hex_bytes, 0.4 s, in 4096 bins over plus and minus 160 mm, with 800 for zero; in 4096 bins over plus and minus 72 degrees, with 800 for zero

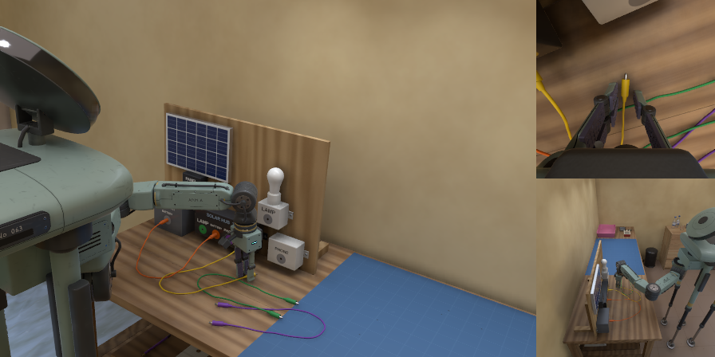R -14 787 1285, 7 100 5, 59 0 -81, 25. Base. Camera 809, 2 36 93, 100 -6 0

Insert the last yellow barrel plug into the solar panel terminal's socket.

8027F780D7FE80081CCB0800800800
